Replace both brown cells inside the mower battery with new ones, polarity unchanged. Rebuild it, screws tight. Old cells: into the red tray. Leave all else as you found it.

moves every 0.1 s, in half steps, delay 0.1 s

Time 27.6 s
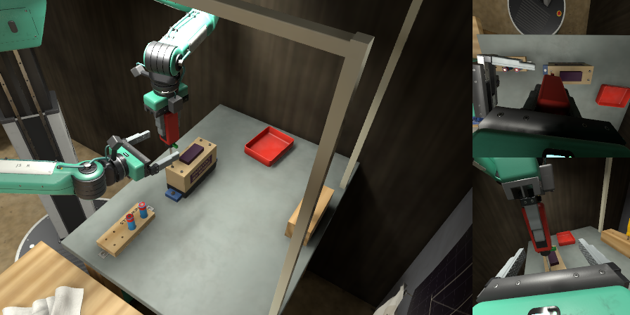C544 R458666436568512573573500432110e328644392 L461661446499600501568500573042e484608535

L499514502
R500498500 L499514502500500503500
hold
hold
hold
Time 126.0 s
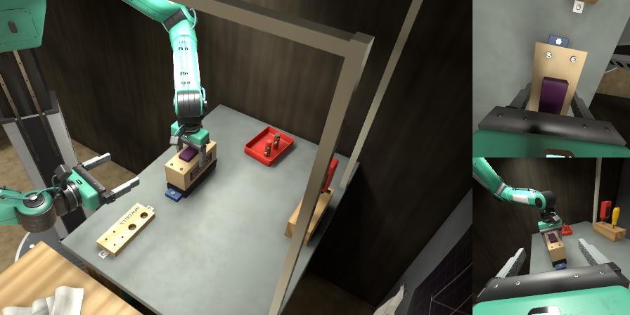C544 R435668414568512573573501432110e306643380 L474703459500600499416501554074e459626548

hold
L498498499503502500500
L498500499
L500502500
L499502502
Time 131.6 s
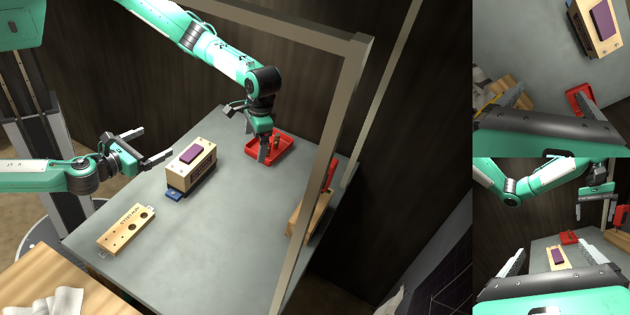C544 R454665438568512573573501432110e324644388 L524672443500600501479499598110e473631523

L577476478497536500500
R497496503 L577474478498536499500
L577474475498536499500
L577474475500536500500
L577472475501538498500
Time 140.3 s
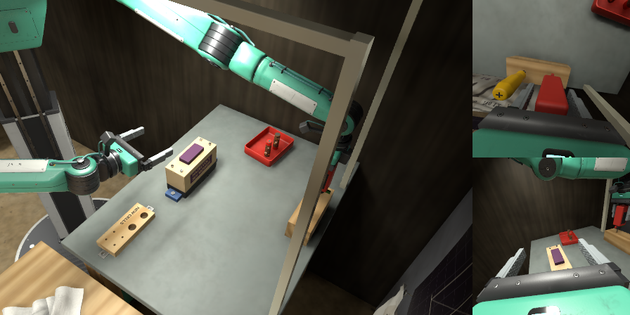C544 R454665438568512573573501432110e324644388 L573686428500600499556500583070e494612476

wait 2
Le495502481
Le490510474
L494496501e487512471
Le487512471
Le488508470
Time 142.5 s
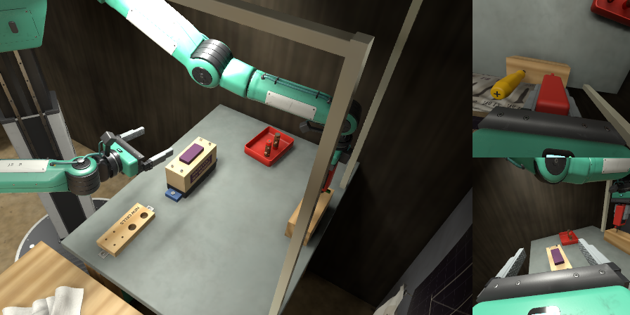C544 R454665438567512573573501432110e324644388 L573685428500600500556500583042e487619466

L494406501
L490396502
L481402505
L452424508e483528512
L422448514500504500500e462554521
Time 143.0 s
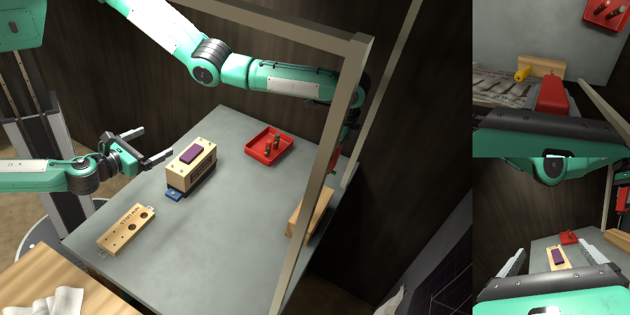C544 R454665438568512573573501432110e324644388 L571663428500600500556500583042e487620469

L401472517
L395484520500504500500e450562542
L393490521e473540589
L393492521500504503500e497512624
L391494522500506503500e501496622
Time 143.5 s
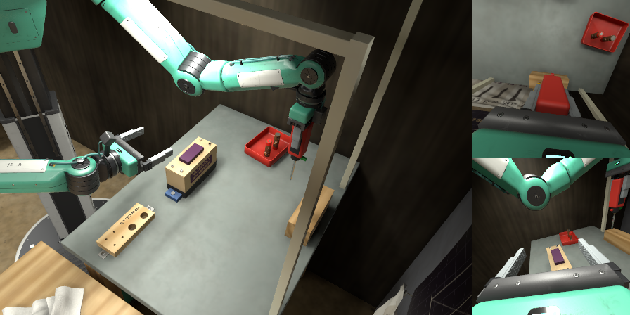C544 R454665438567512573573501432110e324644388 L547655432502600499558500581042e476636483

L390494521500506503500e495494601
L390492518e490494585
L391492517500504503500e489494574
L392492518e487492567
L393492521500504500500e496482569
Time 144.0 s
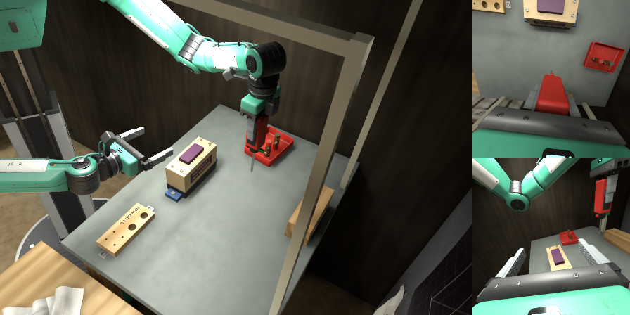C544 R454665438567512573573501432110e324644388 L518654437500600500562500578042e473636511

L393492521500504500500e507464573
L393492521500504503500e517452568
L394490519500504503500e523442560
L392492518500504500500e529436552
L392492518500504500500e535428542
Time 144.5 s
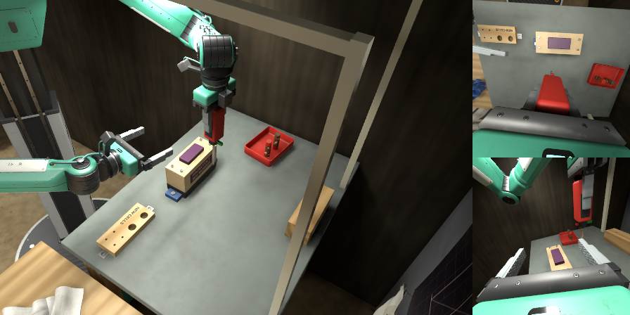C544 R454665439567512573573501432110e324644388 L490653442500600500565500576042e475626529

L395492518e540426527
L404492517500504503500e541430513
R499498502 L420494515e538440500
R507500511 L448502509e528460497
R516502521 L473510504e515476497
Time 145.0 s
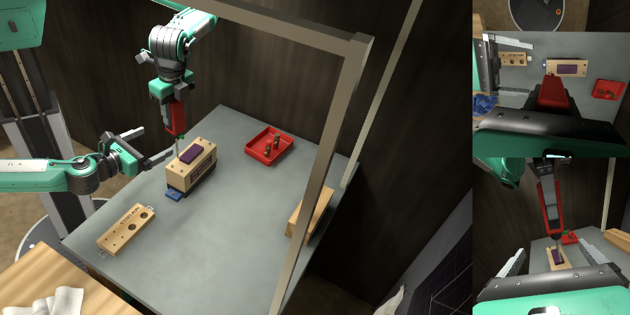C544 R454665438568512573573501432110e324644388 L464652446500600500568500573042e485608535

R531504538 L489506501500500500500e508490496
R540504549 L496500502
R534504543
R520502529
R507500514
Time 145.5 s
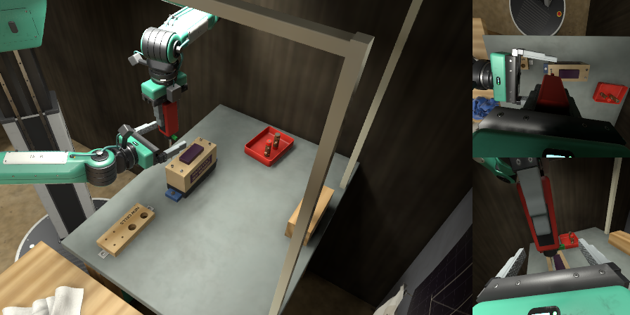C544 R463666448567512573573501432110e334644395 L461653446500600500568500573042e487605535

hold
hold
hold
R497498503
hold
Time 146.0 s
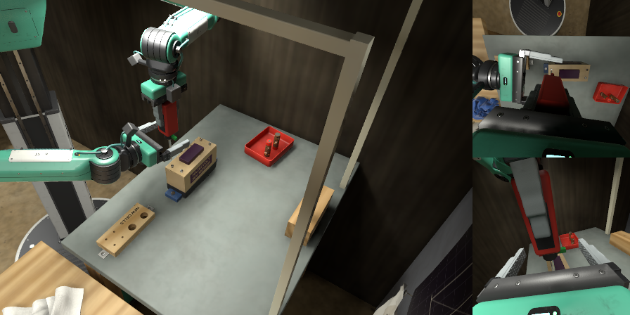C544 R464667449568512573573501432110e335644396 L461653446500600500568500573042e487605535

R497498503 L499496502
L499498502
R496498502
hold
hold
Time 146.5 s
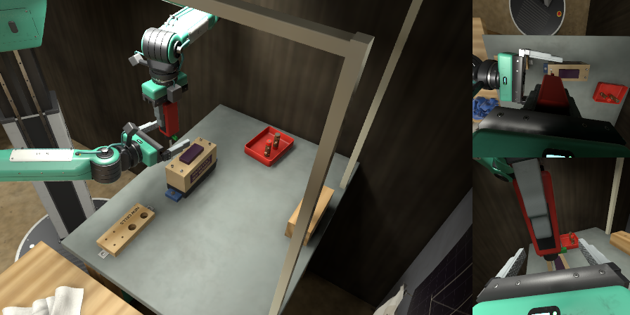C544 R464667449567512573573501432110e335644396 L461654446500600500568500573042e487605535

hold
R486496511
R476496519
R474496520
R476496519501498498500
R480498518
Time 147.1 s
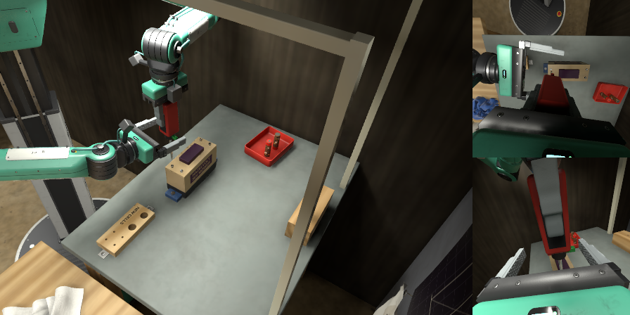C544 R460667452568512573573501432110e332645395 L461654446500600500568500573042e487605535

R483498514
R487498510
R495498503
R504498495
R509498489
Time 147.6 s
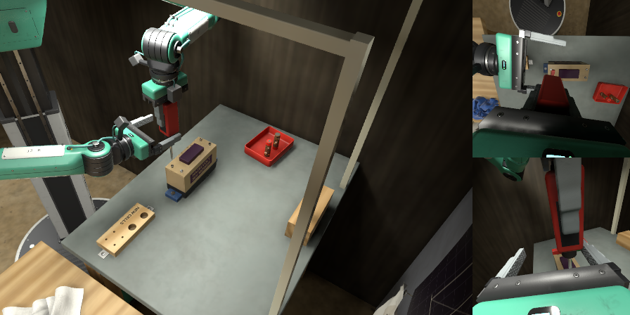C544 R457667455567511573574500432110e330646396 L461654446500600500568500573042e487605535

R508498491
hold
hold
hold
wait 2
R496498499
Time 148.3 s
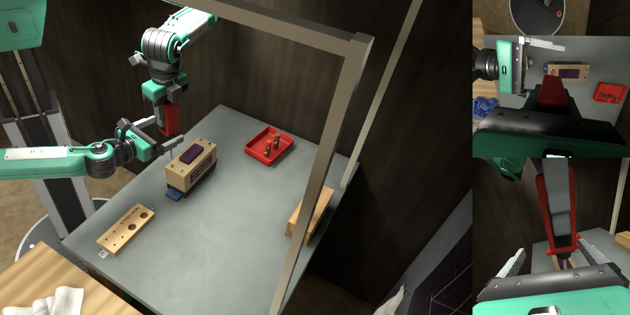C544 R459666454567511573574500433110e331645396 L461654446500600500568500573042e487605535

hold
hold
hold
R489496494 L497504500
R478494482 L496510499500502500500
R465492467 L496512499
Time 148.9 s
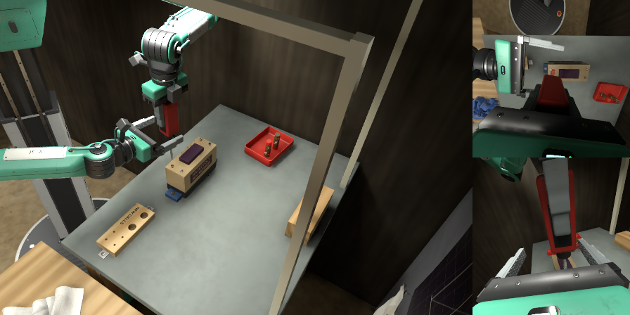C544 R459666453567511573574501433110e330645395 L461654446500600500568500573042e486605535

R457492457498500499500 L496510499
R462492464 L494506501
R473492476
hold
R496498499
